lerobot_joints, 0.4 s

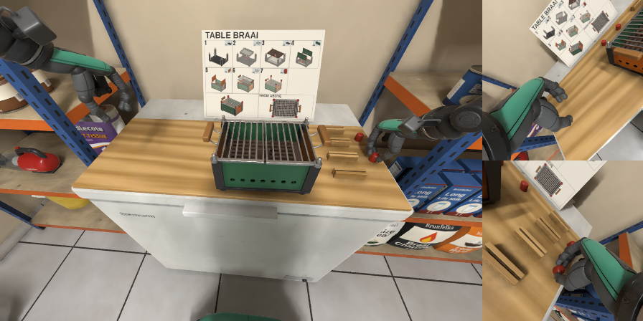R joints 98 74 -94 101 77 -49 18, 571 -332 37, 0 -1 -100, 97 24 0, 14, tips 14 29 124, 24 56 125, 6 60 124, -10 41 61, -21 40 56. L joints 143 82 -114 113 92 -69 16, 497 325 193, -1 0 -100, -96 27 1, 36, tips 15 -21 125, 24 -72 125, 6 -73 126, -10 -40 66, -22 -39 60. Torso joints 203. Base. Head 5 36. Camera 163 8 401, 69 8 -72, 9 -100 -2
{"right_j1.pos": 98.4, "right_j2.pos": 74.1, "right_j3.pos": -93.7, "right_j4.pos": 101.4, "right_j5.pos": 77.4, "right_j6.pos": -49.0, "right_j7.pos": 17.8, "right_grip.pos": 15, "right_thumb_x.pos": 14.5, "right_thumb_y.pos": 28.8, "right_thumb_z.pos": 123.9, "right_index_x.pos": 23.6, "right_index_y.pos": 56.2, "right_index_z.pos": 125.1, "right_middle_x.pos": 5.7, "right_middle_y.pos": 59.5, "right_middle_z.pos": 124.5, "right_ring_x.pos": -9.6, "right_ring_y.pos": 40.7, "right_ring_z.pos": 61.3, "right_little_x.pos": -21.1, "right_little_y.pos": 39.8, "right_little_z.pos": 55.7, "left_j1.pos": 142.6, "left_j2.pos": 82.4, "left_j3.pos": -114.4, "left_j4.pos": 113.2, "left_j5.pos": 92.4, "left_j6.pos": -69.0, "left_j7.pos": 16.5, "left_grip.pos": 38, "left_thumb_x.pos": 15.1, "left_thumb_y.pos": -20.9, "left_thumb_z.pos": 124.8, "left_index_x.pos": 24.0, "left_index_y.pos": -72.1, "left_index_z.pos": 125.4, "left_middle_x.pos": 6.4, "left_middle_y.pos": -72.7, "left_middle_z.pos": 125.7, "left_ring_x.pos": -10.1, "left_ring_y.pos": -40.3, "left_ring_z.pos": 66.0, "left_little_x.pos": -21.7, "left_little_y.pos": -38.8, "left_little_z.pos": 59.6, "t1.pos": 202.8, "forward.pos": 0.0, "left.pos": 0.0, "turn_left.pos": 0.0, "pan.pos": 5.4, "tilt.pos": 35.8}

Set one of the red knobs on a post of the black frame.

{"right_j1.pos": 98.9, "right_j2.pos": 74.1, "right_j3.pos": -93.2, "right_j4.pos": 101.7, "right_j5.pos": 77.6, "right_j6.pos": -50.0, "right_j7.pos": 17.9, "right_grip.pos": 0, "right_thumb_x.pos": 16.5, "right_thumb_y.pos": 42.8, "right_thumb_z.pos": 120.9, "right_index_x.pos": 22.2, "right_index_y.pos": 49.1, "right_index_z.pos": 122.7, "right_middle_x.pos": 5.9, "right_middle_y.pos": 54.3, "right_middle_z.pos": 122.7, "right_ring_x.pos": -9.6, "right_ring_y.pos": 40.7, "right_ring_z.pos": 58.3, "right_little_x.pos": -21.1, "right_little_y.pos": 40.8, "right_little_z.pos": 53.8, "left_j1.pos": 142.6, "left_j2.pos": 82.4, "left_j3.pos": -114.4, "left_j4.pos": 113.2, "left_j5.pos": 92.4, "left_j6.pos": -69.0, "left_j7.pos": 16.4, "left_grip.pos": 38, "left_thumb_x.pos": 15.3, "left_thumb_y.pos": -21.0, "left_thumb_z.pos": 124.8, "left_index_x.pos": 24.0, "left_index_y.pos": -72.2, "left_index_z.pos": 125.3, "left_middle_x.pos": 6.3, "left_middle_y.pos": -72.7, "left_middle_z.pos": 125.7, "left_ring_x.pos": -10.2, "left_ring_y.pos": -40.4, "left_ring_z.pos": 65.4, "left_little_x.pos": -21.4, "left_little_y.pos": -38.7, "left_little_z.pos": 59.7, "t1.pos": 202.8, "forward.pos": 0.0, "left.pos": -0.1, "turn_left.pos": 0.0, "pan.pos": 5.4, "tilt.pos": 35.8}
